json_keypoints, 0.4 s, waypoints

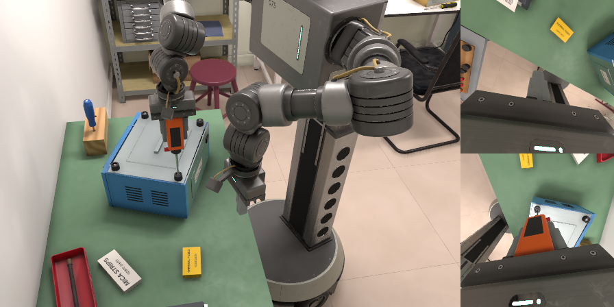R 514 77 312, 0 0 -100, 96 -29 0, 42. L 470 351 272, 0 0 -100, -5 -100 0, 0. Base. Camera 838 907 1040, -38 -64 -67, -87 50 2
{"right": {"points": [513.7, 77.6, 431.6, 484.0, 86.5, 311.6, 543.3, 68.4, 311.6]}, "left": {"points": [469.1, 351.1, 391.6, 469.0, 340.7, 271.6, 470.0, 360.7, 271.6]}, "base": [0.0, 0.0, 0.000]}

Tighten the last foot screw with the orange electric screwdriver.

{"right": {"points": [504.9, 67.0, 464.6, 479.9, 74.5, 344.6, 529.6, 59.4, 344.5]}, "left": {"points": [469.4, 351.0, 391.1, 469.2, 340.6, 271.1, 470.3, 360.6, 271.1]}, "base": [-0.1, 0.0, 0.000]}
